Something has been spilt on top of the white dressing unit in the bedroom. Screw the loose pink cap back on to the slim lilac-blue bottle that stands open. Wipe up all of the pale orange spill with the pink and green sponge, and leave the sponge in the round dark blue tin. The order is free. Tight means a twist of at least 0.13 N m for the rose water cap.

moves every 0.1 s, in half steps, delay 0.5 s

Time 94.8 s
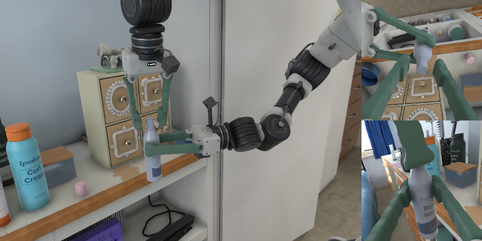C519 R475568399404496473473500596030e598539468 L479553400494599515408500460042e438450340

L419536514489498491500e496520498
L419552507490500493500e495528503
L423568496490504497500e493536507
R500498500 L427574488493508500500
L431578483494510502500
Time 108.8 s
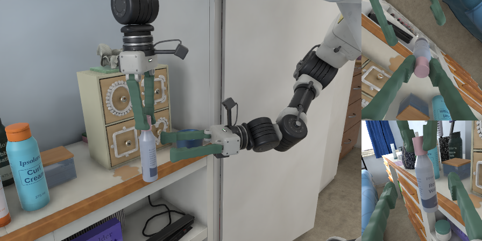C519 R492571402404497473473500596090e610541474 L475556400501600500487500401022e443438347

L469498505500412500500
L469496505498412501500
L472496505500414503500e497506495
L472496505501414502500e499504496
L470496507501412502500e497506492
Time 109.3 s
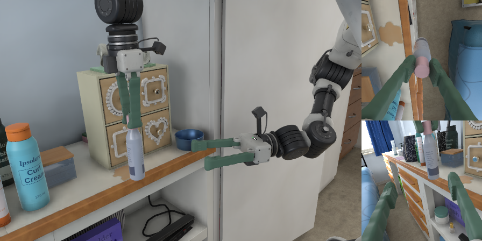C519 R508578404403497475475501597090e622544476 L467555402501600500563500423022e441442343

L469498508500412500500e498502494
L470498509500412500500e501500502
R500500500 L471496511500414500500e499502498
L471496511501414502500e500510503
L471500511500412500500e499514506
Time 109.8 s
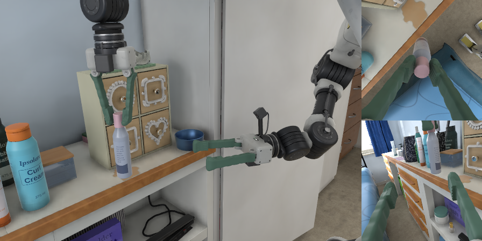C519 R508578404403497475475501597090e622544475 L459554403500600500600500493022e440445341

L470498514501412502500e500512507
L470502514500412500500e499514506
L470502517500414500500e500516510
L470500519500414500500e498514511
L470502519500412503500e503504518
